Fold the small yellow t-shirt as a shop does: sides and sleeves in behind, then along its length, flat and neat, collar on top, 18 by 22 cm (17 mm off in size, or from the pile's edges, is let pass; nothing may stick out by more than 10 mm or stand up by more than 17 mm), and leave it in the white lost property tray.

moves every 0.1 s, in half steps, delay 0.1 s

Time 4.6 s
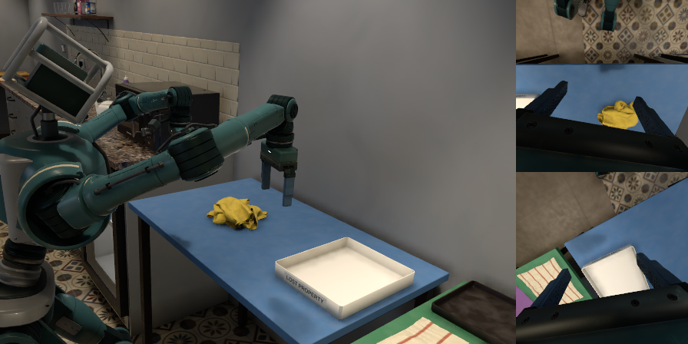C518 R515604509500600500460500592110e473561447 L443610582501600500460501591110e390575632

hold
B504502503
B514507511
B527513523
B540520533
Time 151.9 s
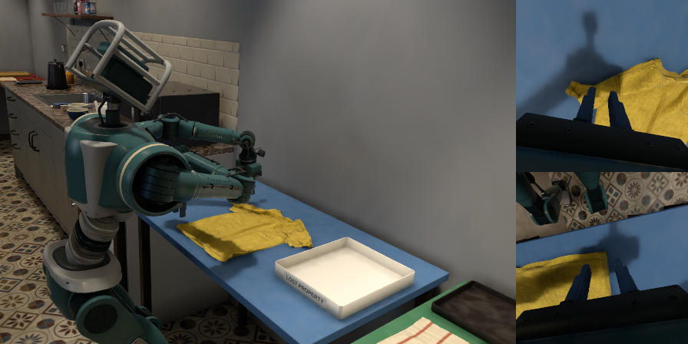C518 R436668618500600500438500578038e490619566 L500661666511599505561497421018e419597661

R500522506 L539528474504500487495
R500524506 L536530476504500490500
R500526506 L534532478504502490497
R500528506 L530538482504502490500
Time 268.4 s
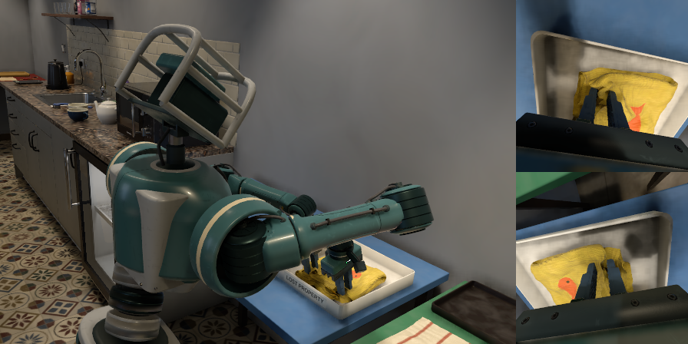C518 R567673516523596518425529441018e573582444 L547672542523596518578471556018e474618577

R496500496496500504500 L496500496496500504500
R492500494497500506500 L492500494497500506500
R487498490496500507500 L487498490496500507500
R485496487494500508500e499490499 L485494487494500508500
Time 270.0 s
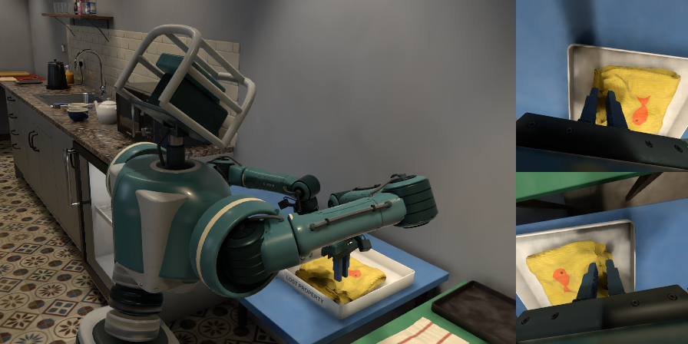C518 R563659511509599507427512432015e572576440 L541658539509599507585488551015e475612578

R504452482497492503496 L483454511497510503497
R507454482499492501500 L483454514499510504500
R510460482499492501500 L484460515500508503500
R514464483499494501500 L488464517500506503500
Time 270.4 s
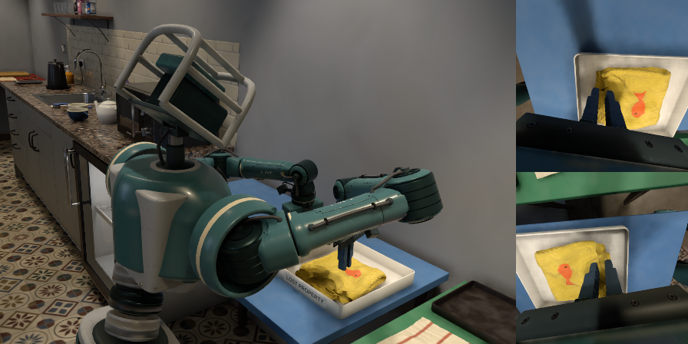C518 R564650508507600506431510428011e572572435 L538649541507600505589491544012e473608580

R517470489 L490470521500506503497
R518474493499498499500 L495474521500504500500
R518480493500498500503 L498478521
R514484495 L498484516500502500500
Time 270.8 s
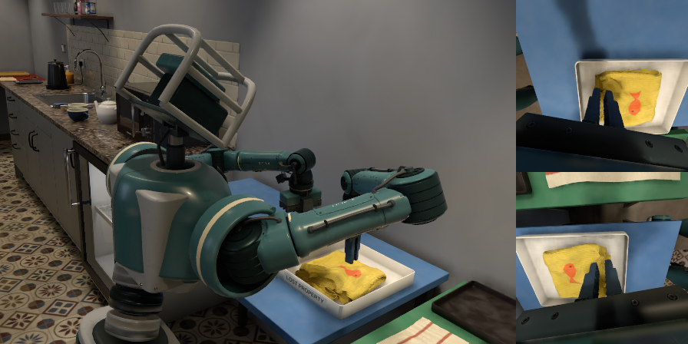C518 R567643506507600506433509426011e571570430 L536642545507600505591491541008e471604582

R509492497500500500497 L498492510
R506496500 L500496506
hold
hold
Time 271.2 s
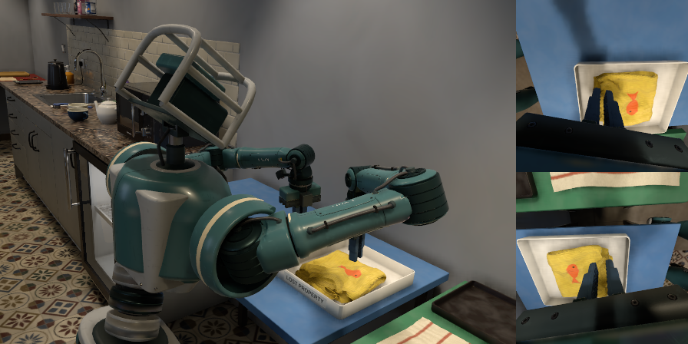C518 R569642505507600506433509426014e571570429 L536641547507600505591492540008e469603583

hold
hold
hold
hold
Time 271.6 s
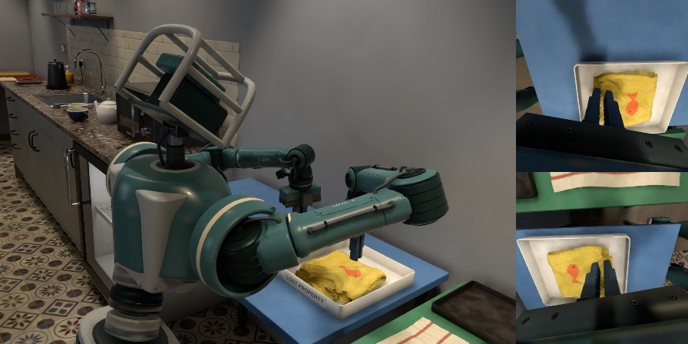C518 R569642505507600506433509426008e571570429 L536641547507600505591492540008e469603583

R501500504 L504500501
R506500509 L510500504
R511500517500502500500 L515502507500498500500
R514502523e497496523 L521502510501496499500
R518504530500504500500 L528502515501494499500
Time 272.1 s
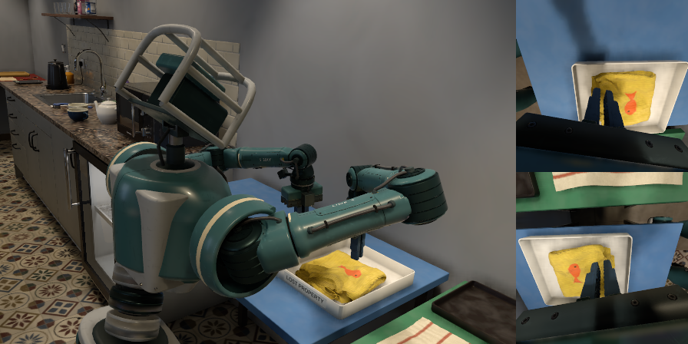C518 R570642507507600506433509427008e571570430 L538641548507600505591492541008e470603582

R524504536501504499500 L534504517500494497500
R526506541501504499500 L539508520500494497500
R529508544501506499500 L544510522500494497500
R531512546501506499500 L546512522501492499500
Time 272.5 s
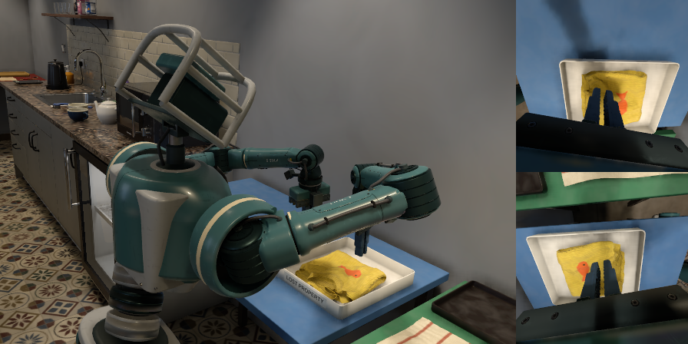C518 R575643514507600506431509428008e571571437 L545642551508600506589490545008e474603580

R533516549501506499503 L546516522503490497503
R533520549503506500503e494520548 L546520525501490496503
R533524549503508500497e491520548 L546524527501490496500
R536526546501508499500 L546526527501490496497
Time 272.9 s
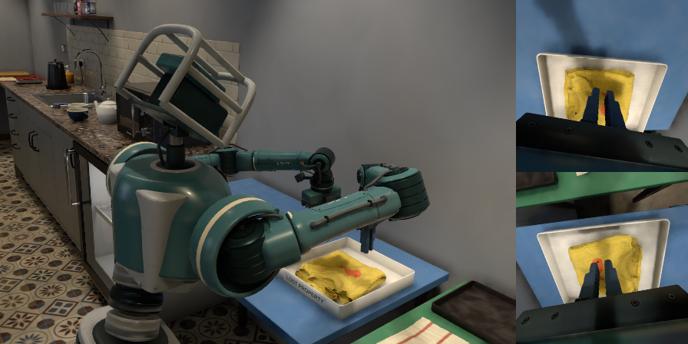C518 R581646524508599506428510432011e570575447 L554645556509599507586489550011e479603576

R538530544501508499500 L546528525501490496496
R536532540501508499500 L545530526501490496500
R533534537501508499500 L541532527501490496500
R535534533501506499500 L536534526500490497500
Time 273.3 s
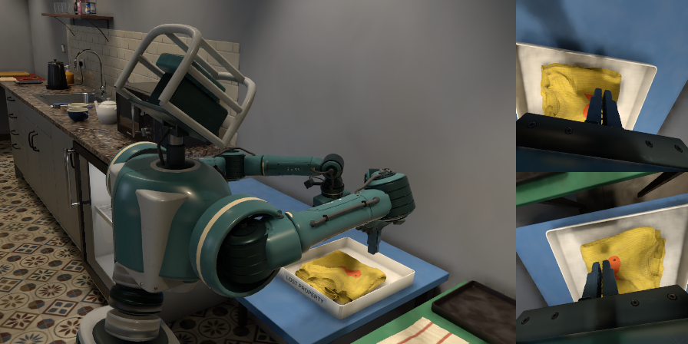C518 R589652533508599507424511436004e568581457 L564651562511599508582486556004e484604571

R534534529503504500500 L532536524500492497500
R531540526500502503500 L529540522500496500500
R528546523497502503500 L527544519499500501500
R522548517496500504500 L521546516497500503500
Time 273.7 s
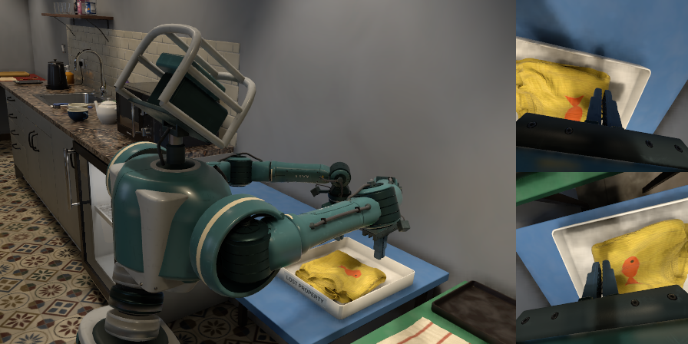C518 R595659539508599507422510439004e564590466 L571658567511599509578486561004e489607565

R515546510497500503500 L514546511
R508540506 L508540506
R506538503 L507536504
R504532504500500500500 L503532503
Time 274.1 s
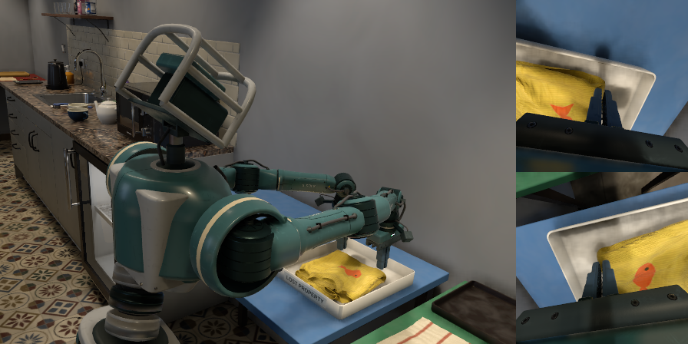C518 R598669542505600504421507439004e558601475 L574668569510599507578488561004e494609558

R503526503 L501526501
R501518501 L501518501
R503512500 L500512500
hold
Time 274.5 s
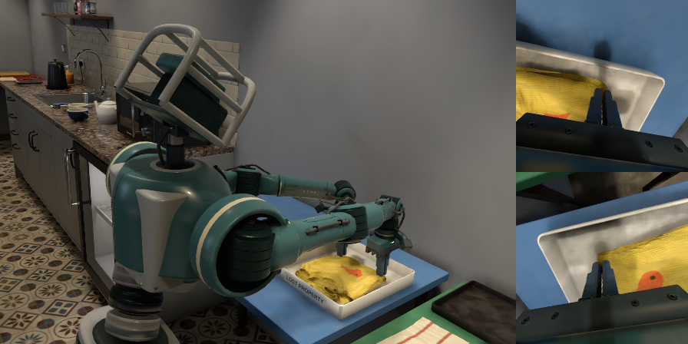C518 R599674542505600504421507439004e554606479 L575673570510599507578487561004e495612555

hold
hold
hold
hold
R500502500 L501504501
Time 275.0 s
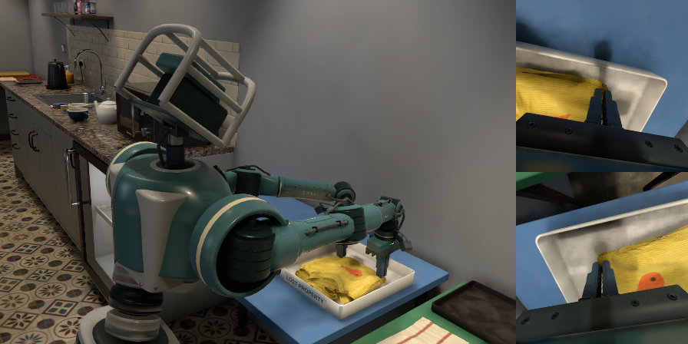C518 R599675542505600504421507439004e553606479 L575674570510599507578487561004e495612555

R500506500 L501506501
R500512500 L500508500
R501514501 L500510500
R501512501 L501510501
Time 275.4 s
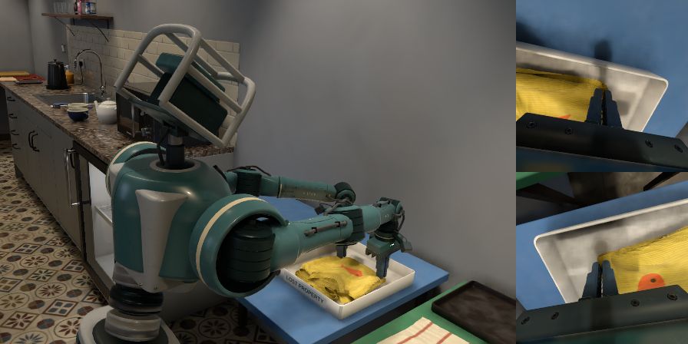C518 R599676542506600505421507439004e553607480 L575674570510599507578487561004e495612555

R500512500 L501510501
R500512500 L501510501
R500514500 L501512501
hold
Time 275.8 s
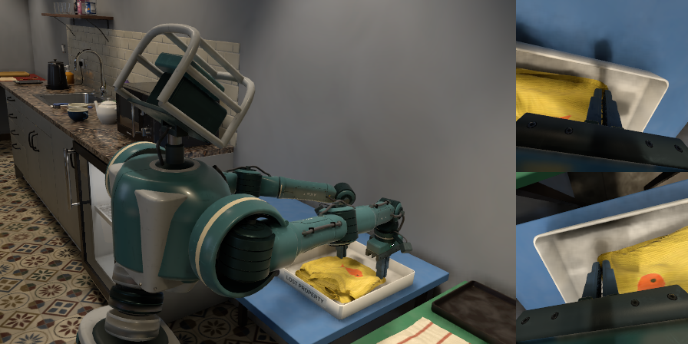C518 R599676542506600505421507439004e550609482 L575675570510599507578487561004e496612554

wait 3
L501512501
hold
L501514501
hold
R500514500
R500516500
